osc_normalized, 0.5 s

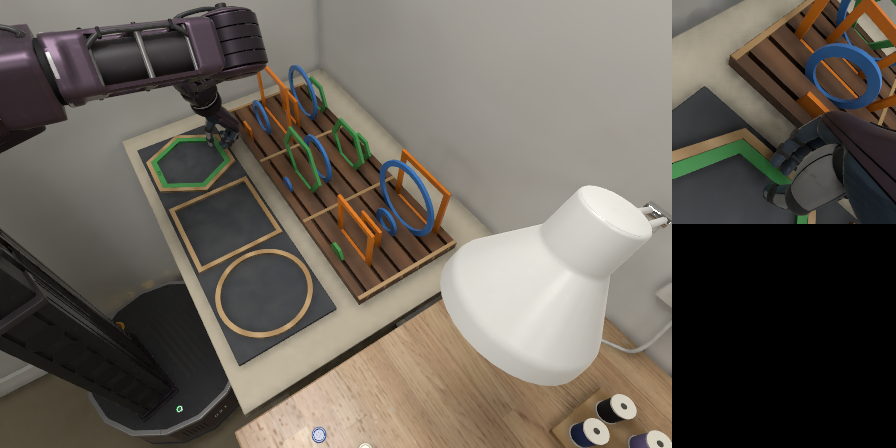R 404 -6 895, -40 12 -91, 88 -21 -42, 15, tips 12 25 104, 20 53 105, 5 54 105, -9 34 55, -18 33 49. Base. Camera 78 -711 1567, 42 40 -82, 68 -73 -1

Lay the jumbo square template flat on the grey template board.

[0.153, -0.038, 0.302, -0.044, -0.144, -0.018, 0.61, 0.000, 0.000, 0.000, 0.000, 0.000, 0.000, 0.000, 0.000, 0.000, 0.000, 0.000, 0.000, -0.002, 0.000, 0.006, 0.000, 0.000, 0.000]
